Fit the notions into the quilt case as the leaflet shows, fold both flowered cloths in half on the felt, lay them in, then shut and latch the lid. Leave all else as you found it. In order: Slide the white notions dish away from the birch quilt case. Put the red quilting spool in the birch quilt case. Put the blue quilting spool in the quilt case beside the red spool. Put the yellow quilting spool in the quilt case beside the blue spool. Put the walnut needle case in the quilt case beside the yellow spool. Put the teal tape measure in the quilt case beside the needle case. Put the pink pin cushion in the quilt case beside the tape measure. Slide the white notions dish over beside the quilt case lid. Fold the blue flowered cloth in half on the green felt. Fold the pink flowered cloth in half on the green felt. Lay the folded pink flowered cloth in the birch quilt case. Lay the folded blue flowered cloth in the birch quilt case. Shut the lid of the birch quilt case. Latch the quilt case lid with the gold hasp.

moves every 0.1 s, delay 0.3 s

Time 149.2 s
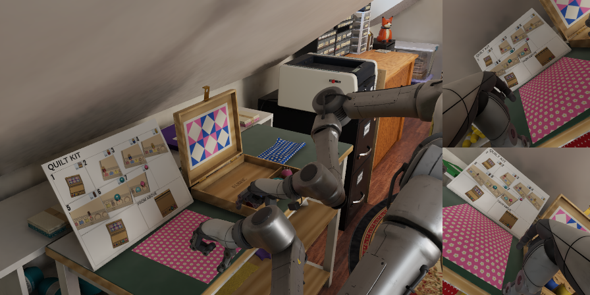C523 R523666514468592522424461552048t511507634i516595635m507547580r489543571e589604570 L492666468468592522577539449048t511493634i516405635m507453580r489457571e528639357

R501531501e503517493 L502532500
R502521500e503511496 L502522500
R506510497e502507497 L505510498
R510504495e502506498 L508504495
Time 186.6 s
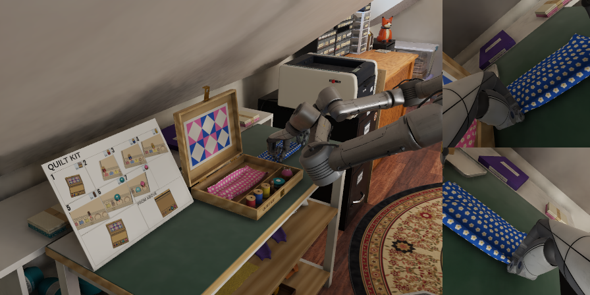C523 R588677677503600498418503557000t517542635i518558636m507547580r489543571e700624673 L559678635503600498582497442000t518452634i517437636m507452576r489457568e576633535

R498490502t505537481m500500497r500500497 L498490503t504466482m500500497r500499497
Rt505537481m500500497r500500497 Lt504466482m500500497r500499497
Rt505537481m500500497r500500497 Lt504466482m500500497
R502502501t505536481m500500497r500501497 Lt504466482m500499497r500499499
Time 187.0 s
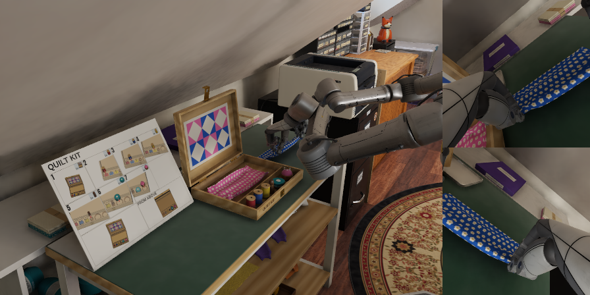C523 R586669678503600498418503557000t517543635i518557636m507547576r489543568e698620674 L557669636503600498582497442000t518453634i517437636m507452572r489456564e575628537

Rt505537481m500500497r500501497 Lt504466482r500498499
Rt505537481m500500497r500501497 Lt504466482
Rt505537481m500500497 Lt504466482
R501501501t505537481m500501497r500501498 Lt504466482
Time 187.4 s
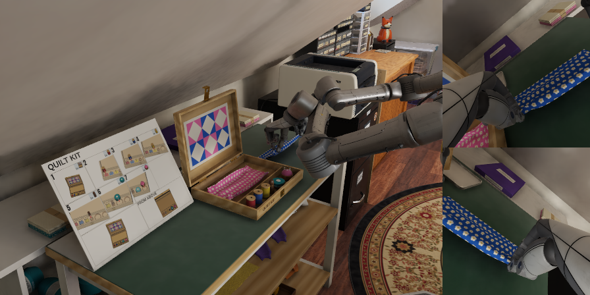C523 R586668678503600498418503557000t517543635i518556636m507547573r489544564e697620675 L557668636503600498582497442000t518453634i517437636m507452568r489455561e575628537

Rt505537481 Lt504466482
Rt505537481r500501499 Lt504466482
Rt505537481 Lt504466482
Rt505537481 Lt504466482
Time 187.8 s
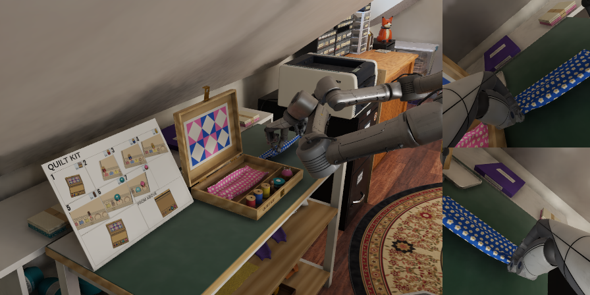C523 R586668679503600498418503557000t517543635i518556636m507548568r489545561e698620675 L557668636503600498582496442000t518453634i517437636m507451568r489453560e575628537

R499496501500500501500t505537481 L499495501501500501500t504466482
R495486502501500503500t505537481 L495485502502500502500t504466482
R490472503503500504500t505537481 L490472502502500504500t504466482e485488488
R486460503504500506500t505537481 L485460503503500506500t504466482e482482489
R482453502504500507500t505537481 L482453502505499507500t504466482e481481487
R480453500505500507500t505537481 L480453499505499507500t504466482e481482484
